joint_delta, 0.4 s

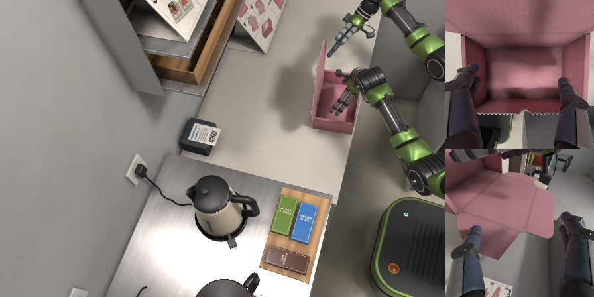R joints 38 34 70 44 -99 -109, 636 -398 209, 35 92 -18, -26 28 93, 126, tips 0 -75 146, 12 74 146, -12 74 147. L joints -47 34 67 12 -59 127, 571 -272 96, 40 5 -91, 2 -100 -4, 126, tips 0 75 146, 12 -74 146, -12 -74 147. Torso joints 624. Base. Camera 471 605 1386, 30 -36 -88, -91 -38 -16

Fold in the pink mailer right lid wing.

Rt500501500i500500500m500500500 L504528308531662453500t500500500i500500501m500500500 B500500500
